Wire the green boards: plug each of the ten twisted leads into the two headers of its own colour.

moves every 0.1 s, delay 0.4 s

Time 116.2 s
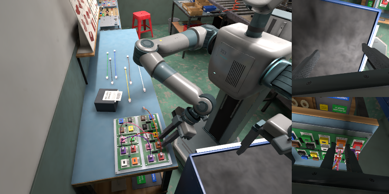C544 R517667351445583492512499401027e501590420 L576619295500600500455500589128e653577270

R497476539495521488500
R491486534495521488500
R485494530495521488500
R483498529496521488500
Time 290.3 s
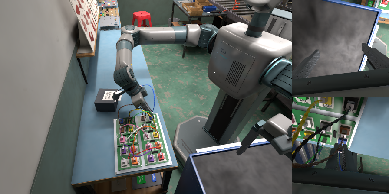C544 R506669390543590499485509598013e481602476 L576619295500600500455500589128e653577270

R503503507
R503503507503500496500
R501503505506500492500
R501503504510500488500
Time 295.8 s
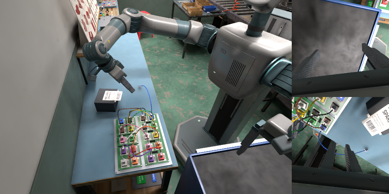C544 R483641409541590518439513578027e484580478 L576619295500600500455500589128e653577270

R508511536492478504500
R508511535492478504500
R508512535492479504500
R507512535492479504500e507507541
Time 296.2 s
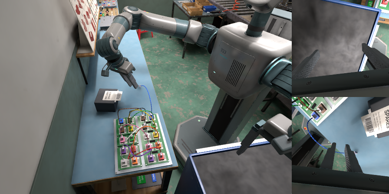C544 R485645421531593518420515558027e484582492 L576619295500600500455500589128e653577270

R508512536492478503500
R508511536492478503500
R508511535492478504500
R507512535492478504500
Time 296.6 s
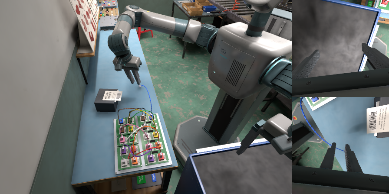C544 R488649433521596516407515534027e486585506 L576619295500600500455500589128e653577270

R508512535492478504500
R507512535492479504500
R505513535493480504500
R502516533494482503500
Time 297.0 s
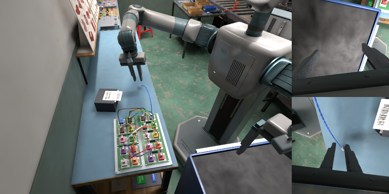C544 R491653444513599511401512507027e491588522 L576619295500600500455500589128e653577270

R498522529496487502500
R494526522497491502500
R494525514
R497520508
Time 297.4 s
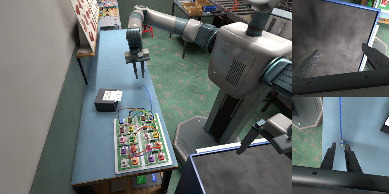C544 R493658456506600505402507482027e498594537 L576619295500600500455500589128e653577270

R499512503
hold
hold
hold
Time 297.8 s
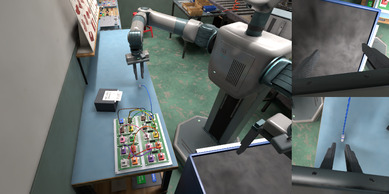C544 R491667462504600503403505474027e502598544 L576619295500600500455500589128e653577270

R501499501
hold
R501501499
R501504496501500502500
R502510491502500503500
R503516487503500505500
R503519486503500505500
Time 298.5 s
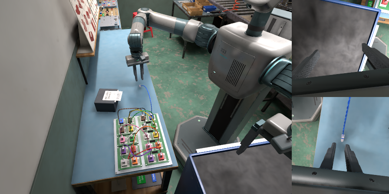C544 R491668462504600503403505475027e502599544 L576619295500600500455500589128e653577270

R503519490503500505500
R502515494
R501511498
hold
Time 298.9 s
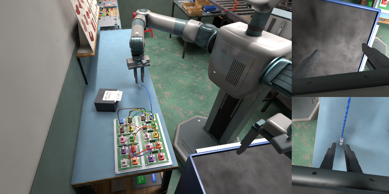C544 R491673458500600506403501475027e499600539 L576619295500600500455500589128e653577270

R500502501
hold
R501500501500501500473
hold
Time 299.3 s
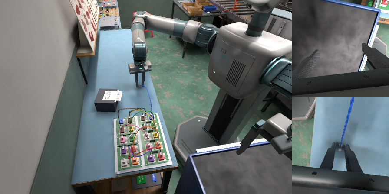C544 R491677457497600508403499475027e497602536 L576619295500600500455500589128e653577270

hold
hold
hold
hold
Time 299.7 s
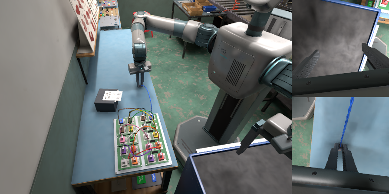C544 R491678457497600508403499475008e497602536 L576619295500600500455500589128e653577270

hold
R501494500
R500489498499500500500
R498479490496500499500
R496473480493501497500
R493469465488503494500
R490469452484504492500
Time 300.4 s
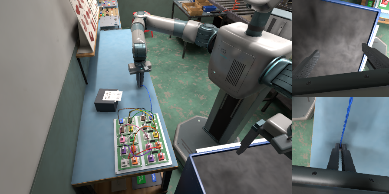C544 R491676457497600508403499476008e497602536 L576619295500600500455500589128e653577270

R487471443480505491500e493496487
R484475439478505491500e492500484
R480479437478505490500e491503483
R478483436478505490500
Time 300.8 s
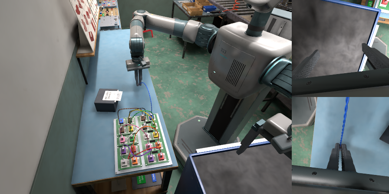C544 R489667447503600496402502478008e496599534 L576619295500600500455500589128e653577270

R476485435478506490500
R475487435478506491500
R475490436478506491500
R476495437480505492500
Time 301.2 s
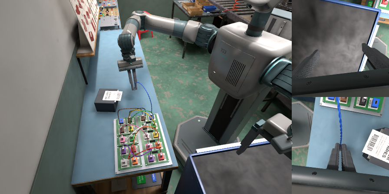C544 R482659426513595471402508482008e492600528 L576619295500600500455500589128e653577270

R478505441485504494500
R480515447490503496500
R486523457494502498500
R491527468
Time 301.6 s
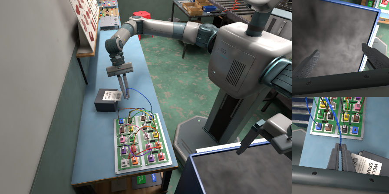C544 R473656404520583448402515486008e488606519 L576619295500600500455500589128e653577270

R497523480e496509480
R500516490e498505489
R502508496500500501500
hold
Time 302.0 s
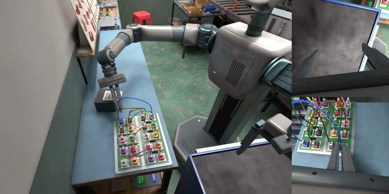C544 R467662388522577440403518487008e485613507 L576619295500600500455500589128e653577270

hold
hold
hold
R500503501
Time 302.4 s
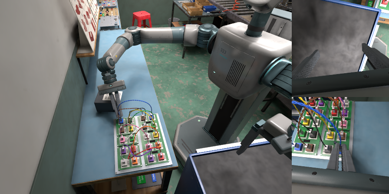C544 R467667385522577440402517487008e484614504 L576619295500600500455500589128e653577270

R500506502
R500508501
R500508501
R499506498
R499503496500500501500
R499503496498500505500
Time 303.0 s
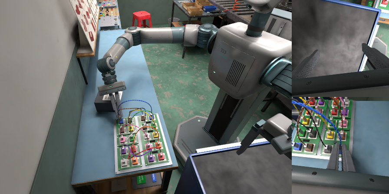C544 R467668385522577440402517487008e484614504 L576619295500600500455500589128e653577270

R500503497494500509500
R501503499491500512500
R501503500491500512500
R501504500494500510500
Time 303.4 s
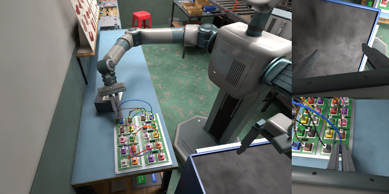C544 R466669384521577440402517487008e484615504 L576619295500600500455500589128e653577270

R501506500
R501508500
R501509500
hold
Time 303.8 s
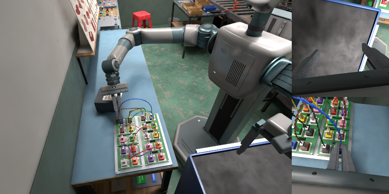C544 R467670384513574434401504485008e486617510 L576619295500600500455500589128e653577270

hold
hold
R501512499
R501515498
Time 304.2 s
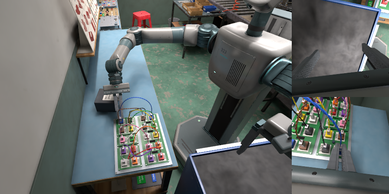C544 R467670384510573432401500485008e487617511 L576619295500600500455500589128e653577270

R501517498502500500500
hold
R501510499502500500500
R500505500501500500500
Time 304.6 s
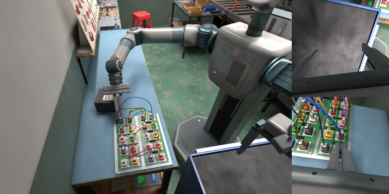C544 R467670384510572432401500486008e487618511 L576619295500600500455500589128e653577270

R500501501
R500499501500501500500
hold
hold
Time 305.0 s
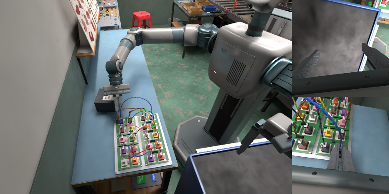C544 R467671384510573432401500485008e487618511 L576619295500600500455500589128e653577270

R500499501500500500500
hold
hold
hold
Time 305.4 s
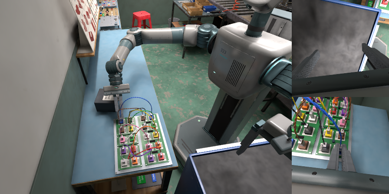C544 R467671384510573432401500486008e487618511 L576619295500600500455500589128e653577270

R500499501500500501513
hold
hold
R501499501
R501497502
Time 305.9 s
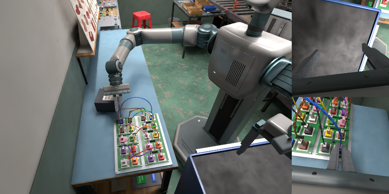C544 R467671384510572432401501486008e487618511 L576619295500600500455500589128e653577270

R501495504
R500489510
R498481518
R496471526
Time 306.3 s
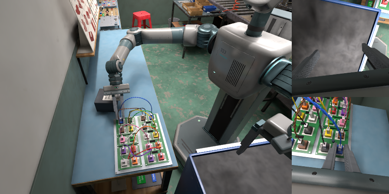C544 R467671385510573432401500486021e487618512 L576619295500600500455500589128e653577270

R494462532
R491457528
R487456516e501481506
R482458500500500499500e495482489
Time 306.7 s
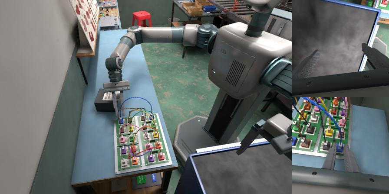C544 R466666389509573432401500486021e488615516 L576619295500600500455500589128e653577270

R478460486e491483476
R478467482500500500540e490486472
R481473485500500500540
R487482492500500500540
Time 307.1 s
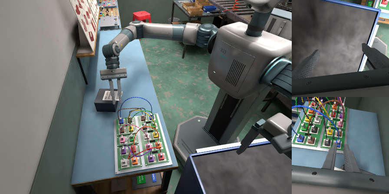C544 R462651396510572432401500486021e489609520 L576619295500600500455500589128e653577270

R493489497500500500534
hold
hold
hold
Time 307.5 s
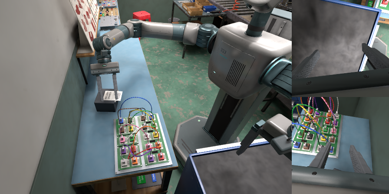C544 R455642391510573432401501486065e486605513 L576619295500600500455500589128e653577270

hold
hold
hold
hold
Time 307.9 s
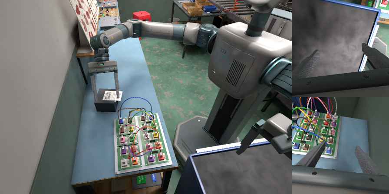C544 R454641391510573432401501485090e486604512 L576619295500600500455500589128e653577270

hold
hold
hold
hold
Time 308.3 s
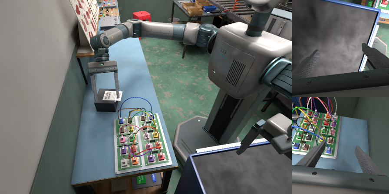C544 R454641391510573432401500485090e486604512 L576619295500600500455500589128e653577270

hold
hold
hold
hold
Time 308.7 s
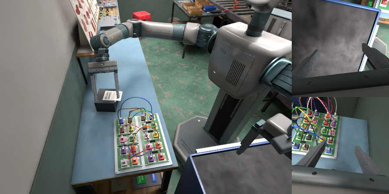C544 R454641391510573432401500485090e486604512 L576619295500600500455500589128e653577270

done
